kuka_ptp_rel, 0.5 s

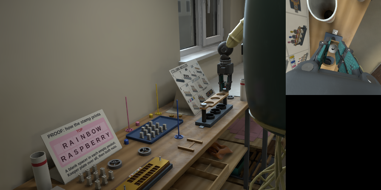R joints 18 112 114 108 99 41 -78, 353 -800 129, 0 -1 -100, -97 23 -1, 25. Torso joints 801. Camera 140 784 558, 42 -87 -27, -91 -41 -8

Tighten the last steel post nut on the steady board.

PTP_REL {A1 -5.11, A2 0.87, A3 2.97, A4 -0.08, A5 1.97, A6 -2.25, A7 55.30}
GRIP(11.9)
